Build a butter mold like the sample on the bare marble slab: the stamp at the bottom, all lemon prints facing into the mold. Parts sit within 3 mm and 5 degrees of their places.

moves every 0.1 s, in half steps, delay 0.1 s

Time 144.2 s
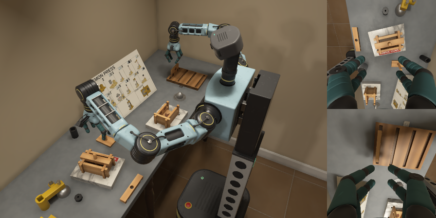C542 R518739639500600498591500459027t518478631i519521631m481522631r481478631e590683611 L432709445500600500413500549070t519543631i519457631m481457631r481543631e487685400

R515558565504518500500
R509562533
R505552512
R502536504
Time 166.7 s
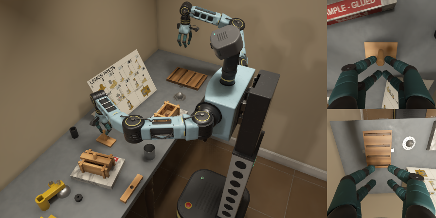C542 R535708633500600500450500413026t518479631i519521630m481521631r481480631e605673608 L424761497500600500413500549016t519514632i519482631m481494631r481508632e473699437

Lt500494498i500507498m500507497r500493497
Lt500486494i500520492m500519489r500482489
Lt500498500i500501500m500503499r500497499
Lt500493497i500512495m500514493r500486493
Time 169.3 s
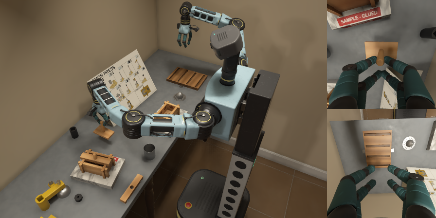C542 R534709633500600500450500413026t518479631i519521630m481521631r481480631e605673608 L424743497500600500414500551011t519511630i519484631m481495631r481506631e473692437

L533410509502536502500
L552408515500544502500e506458495
L571422523500550500500i500516493m500517491r500483491
L587438527500552500500t500489496i500519492m500520489r500480489
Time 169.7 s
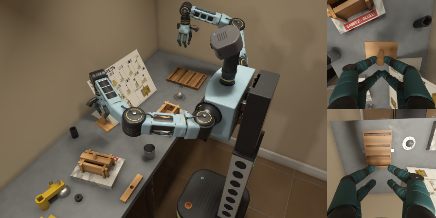C542 R535708633500600500450500413026t518479631i519521630m481521631r481480631e605673608 L430729499499600500427499568011t519511630i519484631m481495631r481506631e474686435

L598460532502552498500t500487495i500522490m500523487r500477487
L604476533502552498500t500485493i500524488m500525484r500474484
L608488535502552498500t500483492i500527486m500528482r500472482
L610494537502552498500t500481490i500529483m500530479r500470479
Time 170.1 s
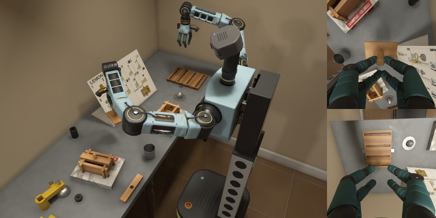C542 R535708633500600500450500413026t518479631i519521630m481521631r481480631e604673608 L446723504499600501449498586010t519511630i519485630m481495631r481505631e474684433

L611498539502552498500
L613500539502552498500
L611500539502552498500t500482491
L610502537502552498500
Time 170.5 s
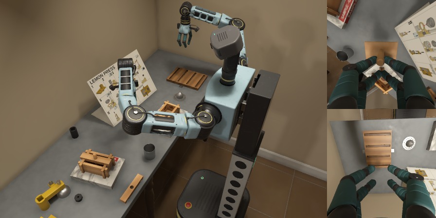C542 R535709633500600500450500413026t518479631i519521630m481521631r481480631e604673608 L463723511499600502475498597009t519511630i519485630m481496631r481505631e474683435

L610500537502552498500
L612500537502552498500e502490536
L612500537502552498500e502490542
L612500537502552498500
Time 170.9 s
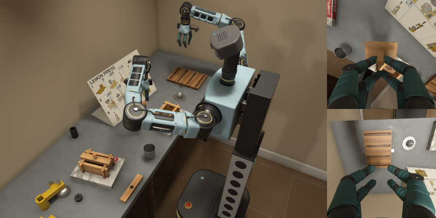C542 R535709633500600500450500413026t518479631i519521630m481521631r481480631e604673608 L480723517500600503503497600009t519511630i519485630m481496631r481505631e474682440

L610500537502552498500
L610500537502552498500
L606504535502550498500
L600508532502548498500
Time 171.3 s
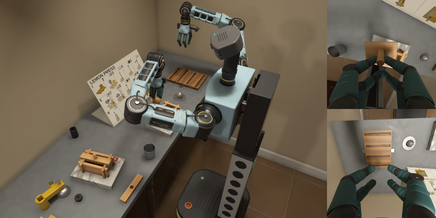C542 R535709633500600500450500413026t518479631i519521630m481521631r481480631e604673608 L497723523501600503531497595009t519511630i519485630m481496631r481505631e475681449

L583524526502540498500
R500498496 L564540519502532498500
L539550510502520498500
L521552504
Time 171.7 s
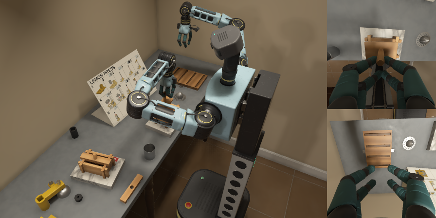C542 R535709633500600500450500413026t518479631i519521630m481521631r481480631e604673608 L508727527503600503548496588009t519511630i519485630m481496631r481505631e476682455

L510544499
L504534498500502500500
L502520498
Lt500487494i500522489m500523486r500477486
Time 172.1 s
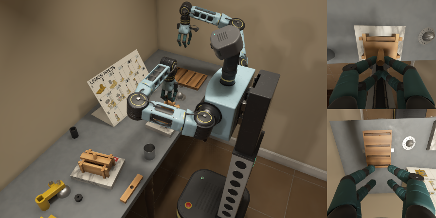C542 R534709633500600500450500413026t518479631i519521630m481521631r481480631e604673608 L510735528503600503551496586009t519511630i519485630m481496631r481505631e476686457

Lt500493497i500513494m500515492r500485492
hold
hold
hold
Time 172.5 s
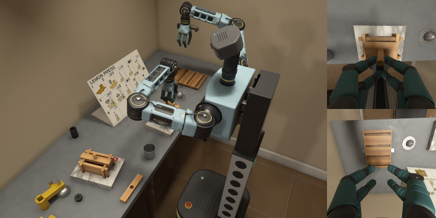C542 R534709633500600500450500413026t518479631i519521630m481521631r481480631e604673608 L510735528503600503551496586011t519511630i519485630m481495631r481506631e476686457

hold
L502502498
L504504500502500500500
L504508500
L502510500
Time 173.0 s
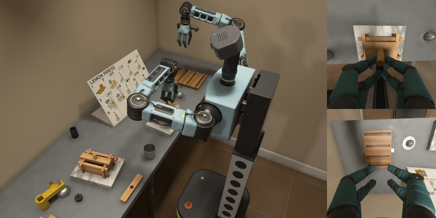C542 R534709633500600500450500413026t518479631i519521630m481521631r481480631e604673608 L510736528503600503551496586011t519511630i519485630m481495631r481506631e476687457

L502512498
L502514498
L500512496
L499510494
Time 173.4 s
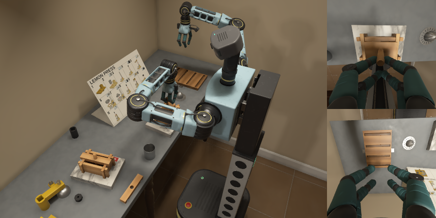C542 R534709633500600500450500413026t518479631i519521630m481521631r481480631e604673608 L510738528503600503551495586011t519511630i519485630m481495631r481506631e475688457

L497506492
L497504490
L499504494498498500500
L502506498496498502500
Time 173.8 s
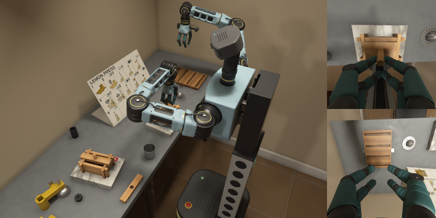C542 R534709633500600500450500413026t518479631i519521630m481521631r481480631e604673608 L510739527503600503551495586011t519512630i519485630m481495631r481506631e475688456

L504510502494498503500
L504512504492500505500
L504514504t500489496i500517493m500519489r500480490
L502514502494500503500t500486494i500520491m500523486r500477487
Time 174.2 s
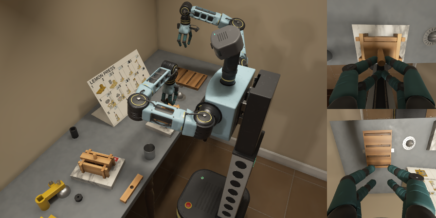C542 R535709634500600500450500413026t518479631i519521630m481521631r481480631e604673608 L510741528501600500551500586011t519512630i519486629m481495631r481506631e476688459

L502514500t500487495i500519492m500522488r500478488
L502512498t500492497i500513495m500515492r500485492
L502512498
L502512498
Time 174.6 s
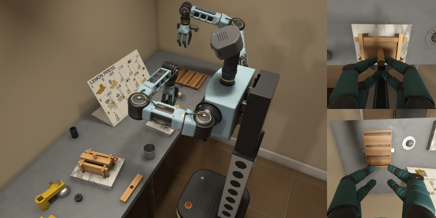C542 R534709633500600500450500413026t518479631i519521630m481521631r481480631e604673608 L510743528501600498550501586011t519512631i519485630m481495631r481506631e476689461

L500514498
L500514498
L500514498
L502512496
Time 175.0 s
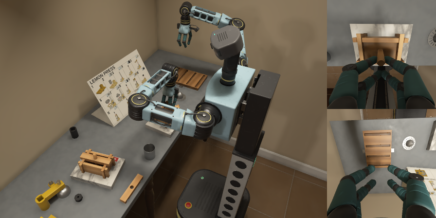C542 R534709633500600500450500413026t518479631i519521630m481521631r481480631e604673608 L510745529501600498550501586011t519512631i519485630m481495631r481506631e476690461

L502512496
L502512496
L500514498
L500514498
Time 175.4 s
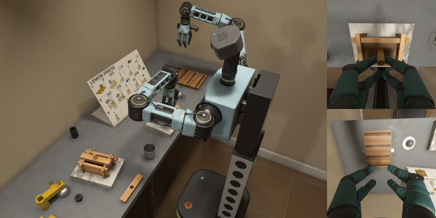C542 R534709633500600500450500413026t518479631i519521630m481521631r481480631e604673608 L510748528501600498550501586011t519512631i519485630m481495631r481506631e476691461

L502514498
L502512498
L502512498
hold
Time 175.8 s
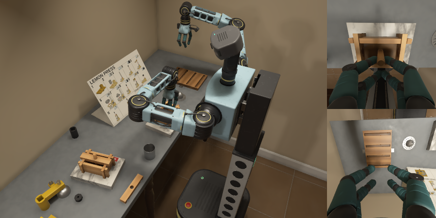C542 R534709633500600500450500413026t518479631i519521630m481521631r481480631e604673608 L510750529501600498550501586011t519512631i519485630m481495631r481506631e476692461

L500506498
hold
hold
Lt500490496i500516493m500518490r500481490
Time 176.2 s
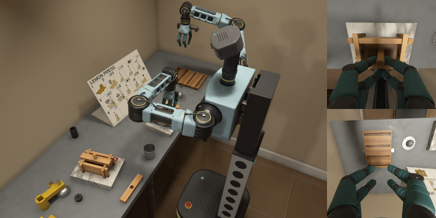C542 R534708633500600500450500413026t518479631i519521630m481521631r481480631e604673608 L510751529501600498550501586011t519511630i519485630m481495631r481506631e476692461

L502500498t500488495i500520492m500521488r500478488
Lt500486493i500523489m500524485r500476485
Lt500484493i500525487m500527483r500473483
Lt500485493i500524488m500526484r500474484
Lt500492497i500516494m500517491r500483491
Lt500496499i500508497m500509496r500491496
Lt500499500i500501500m500501500r500499500
Lt500502500i500498500m500498500r500502500
Lt500504500i500497500m500496500r500504500
Lt500510500i500491500m500487499r500513499
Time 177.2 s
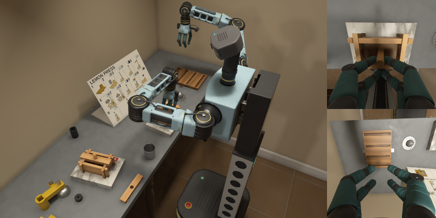C542 R534709633500600500450500413026t518479631i519521630m481521631r481480631e604673608 L510751529501600498550501586014t519512630i519482631m481493632r481508632e476692461

Lt500519500i500479500m500477499r500522499
Lt500515500i500484500
Lt500509500i500492500
Li500502500r500506500
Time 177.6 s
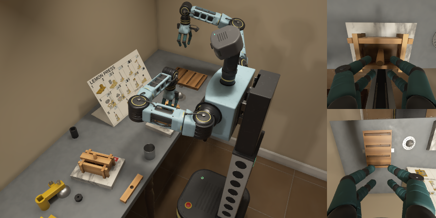C542 R534709633500600500450500413026t518479631i519521630m481521631r481480631e604673608 L510751529501600498550501586047t519529631i519466631m481474631r481527631e476692461

hold
hold
hold
hold
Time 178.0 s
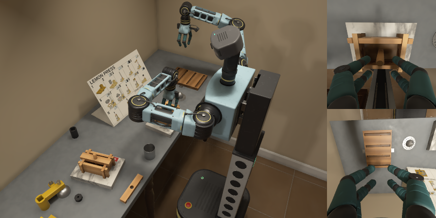C542 R534709633500600500450500413026t518479631i519521630m481521631r481480631e604673608 L510751529501600498550501586045t519530631i519469631m481470631r481530631e476692461

hold
L500494498
L500482498
L499460494
L497434490
L485424471500492500500
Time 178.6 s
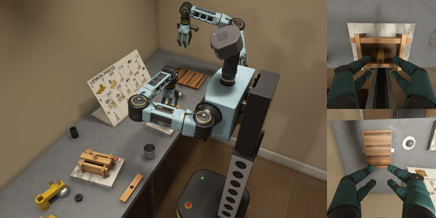C542 R534709633500600500450500413026t518479631i519521630m481521631r481480631e604673608 L510746528501600498550501586045t519530631i519469631m481470631r481530631e476690460

L464442439500480500500
L444466409500468500500
L432488388500458500500e485494373
L428496383500452500500
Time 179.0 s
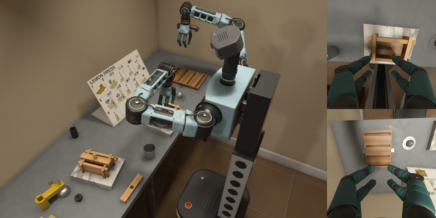C542 R534709633500600500450500413026t518479631i519521630m481521631r481480631e604673608 L503738517501600499538500592045t519530631i519469631m481470631r481530631e474688447

L428498383500450500500
L430500383498448500500
L430500383498448500500
L431502380498448500500
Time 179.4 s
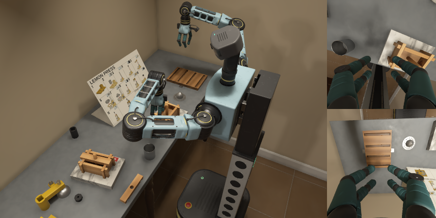C542 R534709633500600500450500413026t518479631i519521630m481521631r481480631e604673608 L491738499501600500511500599045t519530631i519469631m481470631r481530631e475689424

L433502380498450500500
L437502378498450500500
L439500376498448500500
L443500375498448500500
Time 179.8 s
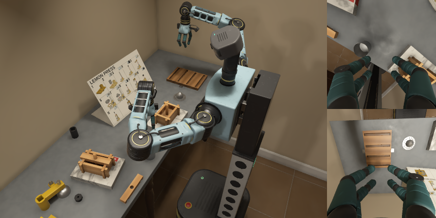C542 R534708633500600500450500413026t518479631i519521630m481521631r481480631e604673608 L481738481501600501484499599045t519530631i519469631m481470631r481530631e483692404

L447500373498448500500
L452502370498448502500
L458502370498448502500
L464502367498448500500
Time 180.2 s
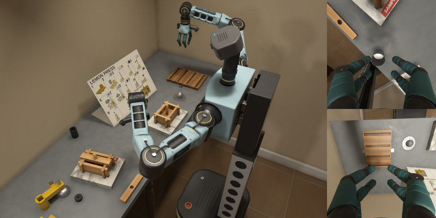C542 R534708633500600500450500413026t518479631i519521630m481521631r481480631e604673608 L473738461501600501457499590045t519530631i519469631m481470631r481530631e496695388

L470500366498450500500
L474500364498450500500
Re498500500 L476502364498448500500e592520452
L480510365498448500500e587522463
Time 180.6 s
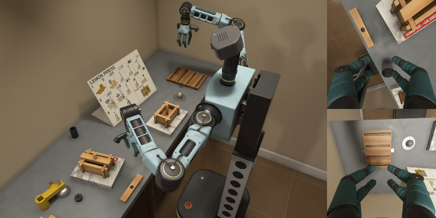C542 R534708633500600500450500413026t518479631i519521630m481521631r481480631e604673608 L468738440501600502434499575045t519530631i519469631m481470631r481530631e512697378

L483526371498448500500
L484550387498452500500
L489578413496458500500
L494592440496468500500
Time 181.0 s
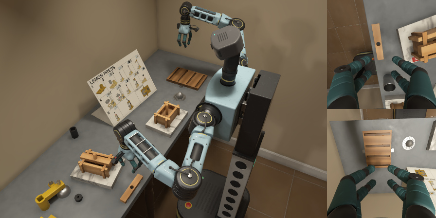C542 R534708633500600500450500413026t518479631i519521630m481521631r481480631e604673608 L465745422501600502416500555045t519530631i519469631m481470631r481530631e524700374

L496592466
L500578484
L501558494e502502500
L504536498e502506500
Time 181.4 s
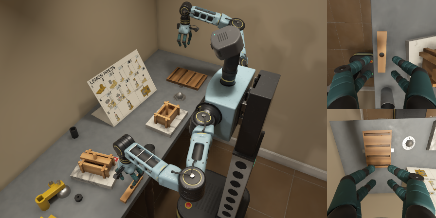C542 R534708633500600500450500413026t518479631i519521630m481521631r481480631e604673608 L464758418501600500412501548045t519530631i519469631m481470631r481530631e526699373

L502518498
hold
hold
L502500500
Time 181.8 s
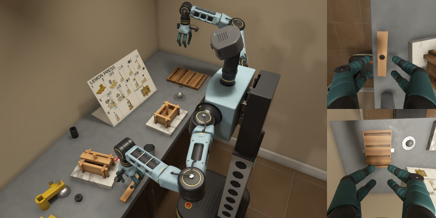C542 R534708633500600500450500413026t518479631i519521630m481521631r481480631e604673608 L464760418500600500412500548045t519530631i519469631m481470631r481530631e527700373

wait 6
L502500502
hold
hold
L502498500
hold
hold
L500510498
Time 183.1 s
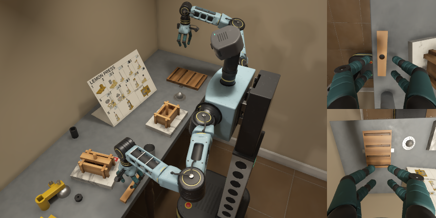C542 R534708633500600500450500413026t518479631i519521630m481521631r481480631e604673608 L465760418500600500412500548045t519530631i519469631m481470631r481530631e527700373

L500522498
L498540500
L498552500
L500560500
